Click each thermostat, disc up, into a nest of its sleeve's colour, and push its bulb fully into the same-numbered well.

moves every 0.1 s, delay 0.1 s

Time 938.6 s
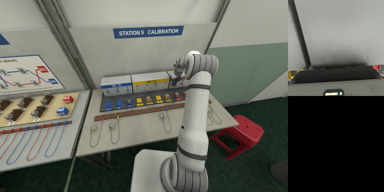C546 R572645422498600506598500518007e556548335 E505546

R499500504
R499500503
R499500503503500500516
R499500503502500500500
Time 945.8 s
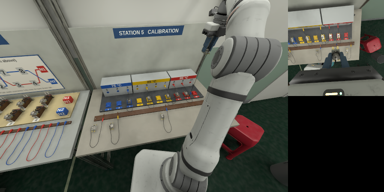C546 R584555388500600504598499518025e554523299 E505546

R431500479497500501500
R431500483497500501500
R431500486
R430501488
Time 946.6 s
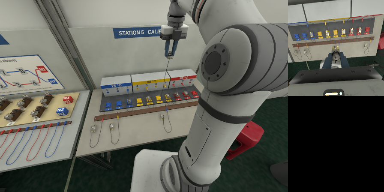C546 R529555375501600500598499518025e539517285 E505546

R430500488
R430500488
R430500488
R436500490
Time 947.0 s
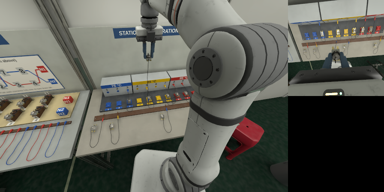C546 R501556370501600500598499518025e532518286 E505546

R443500491
R453499493
R461500492
R467506484
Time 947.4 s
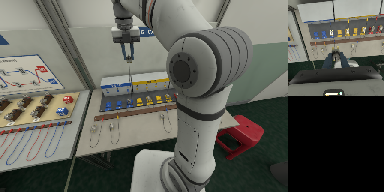C546 R481556367501600500598499518025e526520288 E505546

R471513473
R478526465
R486539463
R495554467499500501500
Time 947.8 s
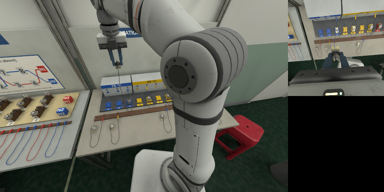C546 R469561358501600501598499518025e524519284 E505546

R500562474
R499565486
R494562500
R486559517
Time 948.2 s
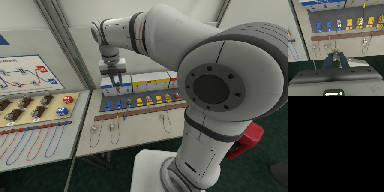C546 R468585347500600500598500518025e528517277 E505546

R481557530
R478557539
R477556541
R477554540
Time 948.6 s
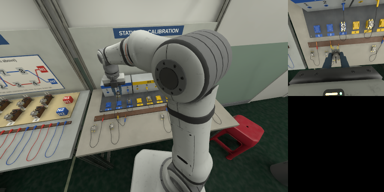C546 R461608357501600499598500518025e519521289 E505546

R478551537
R483544530
R488538522
R493534515
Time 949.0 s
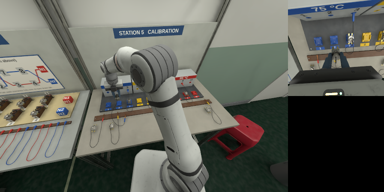C546 R453629371501600499598500518025e507532305 E505546

R495533511
R497530507
R499525504
R500514502
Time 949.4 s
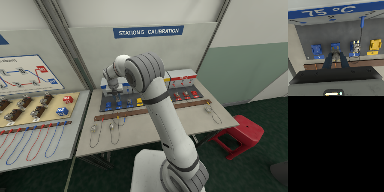C546 R451643376500600499598500518025e502539311 E505546

R500505501
hold
hold
hold
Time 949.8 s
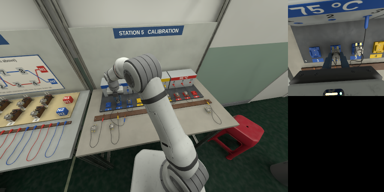C546 R451646376500600500598500518025e501540313 E505546

R500504500
R500509500
R500512500
R500511500
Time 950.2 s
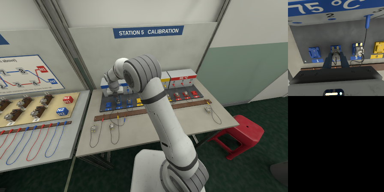C546 R451648376500600500598500518025e500541314 E505546

R500510500
R500511500
R500512500
R500516500
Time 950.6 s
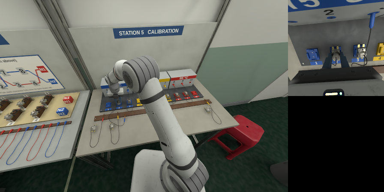C546 R451651377500600500598500518025e499542315 E505546

R500517500
hold
hold
R500509501
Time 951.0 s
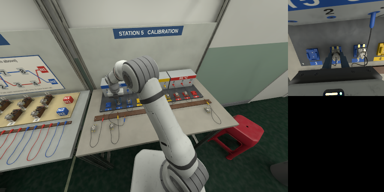C546 R450652377500600500598500518025e498543316 E505546

R500503501
R500501500
R500501500500500499511
hold
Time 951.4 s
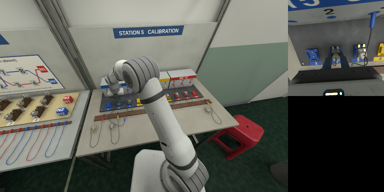C546 R451651376500600500598500518025e499542315 E505546

R500500500
hold
R501496500
R500486500
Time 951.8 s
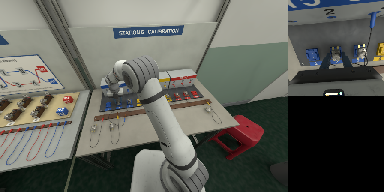C546 R451652376501600500598499518036e499542315 E505546

R501475498
R502468495
R504470489500500500488
R508479479501502501500
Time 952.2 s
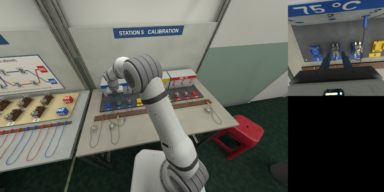C546 R451644375501600500598499518036e501539312 E505546

R514490467502504501500
R519498456502505500500
R522501450503506500500
R522504451503506500500
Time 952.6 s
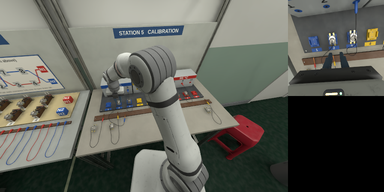C546 R456638364500600502599500513024e507530301 E505546

R520506455503506500500
R516511463502505500500
R513515469501504500500
R511517476501502500500
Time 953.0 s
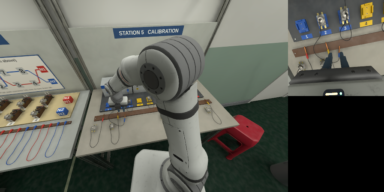C546 R464641346500600507600500505024e514523289 E505546

R508515482501502500500
R504509490
hold
R500501500
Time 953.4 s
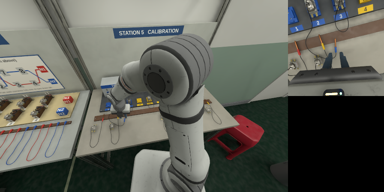C546 R467646338500600509600500502024e515522287 E505546

hold
hold
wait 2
R500504502503501500493
R500510503506502500500
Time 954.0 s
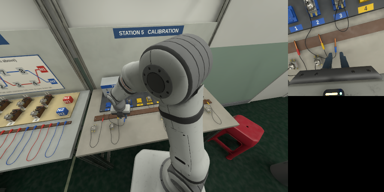C546 R467646338500600508600500502024e515522287 E505546

R500515503509503500500
R499517502511503500500
R499517501509502500500
R499516501506501500500
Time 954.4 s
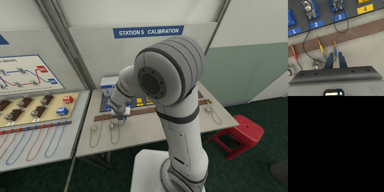C546 R467652339501598519600499499017e512523287 E505546

R500515501
R500513500
hold
R500503500
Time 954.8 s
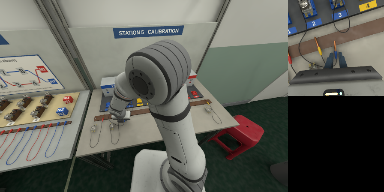C546 R467658339501597525600499498017e508525289 E505546

hold
R500500500500500500483
hold
hold
hold
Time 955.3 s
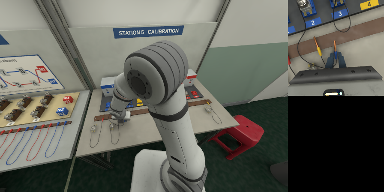C546 R467659339501597525600499498009e508525290 E505546

hold
hold
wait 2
R500487500
R500474501
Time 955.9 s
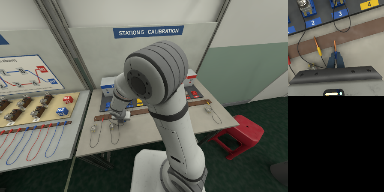C546 R467658339501597524600499498007e508525290 E505546

R499462504
R497460509
R491466521498497500500
R486476532495494499500
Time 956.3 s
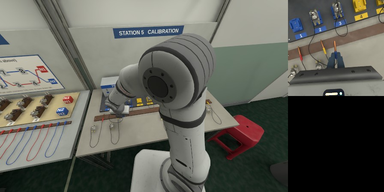C546 R466644342501597524600500498007e515521284 E505546

R481488543493492499500
R478493550493492499500
R478496553493491500500
R478497552494491500500
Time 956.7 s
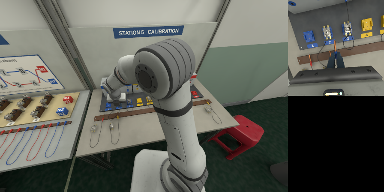C546 R458639359500599515600499509007e511525293 E505546

R481503548495493500500
R484508542497496500500
R488514537499498500500
R491516532
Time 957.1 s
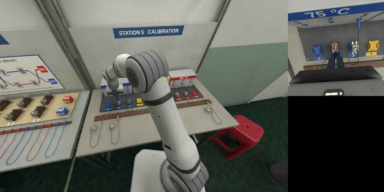C546 R451640378499600508599500517007e504535308 E505546

R494512526
R496507520
R497501511
R499500504
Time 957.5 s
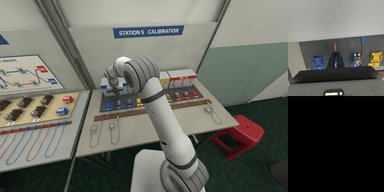C546 R449645388499600508598500518007e499544317 E505546

hold
hold
R500500500
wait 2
R500500501
R500500503
